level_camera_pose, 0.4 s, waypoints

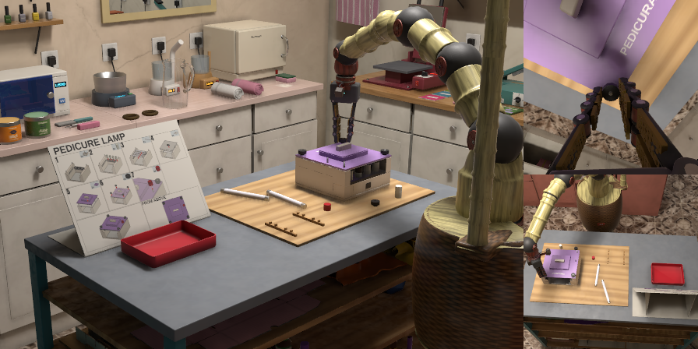R 270 705 2530, -1 100 1, -96 -1 29, 25. Base. Camera 844, 0 31 95, 100 0 0
R568676883499600501404499529025 B500500500

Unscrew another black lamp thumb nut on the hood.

R568676882499600501422500437019
